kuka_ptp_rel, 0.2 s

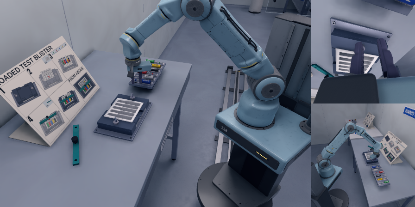R joints 39 40 -22 95 4 57 32, 383 -434 104, 1 0 -100, -90 44 0, 23. Torso joints 531. Base. Camera 860 365 680, -48 -64 -61, -80 60 0

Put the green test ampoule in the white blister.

PTP_REL {A1 1.95, A2 1.64, A3 -5.20, A4 -1.19, A5 3.96, A6 1.99, A7 10.00}
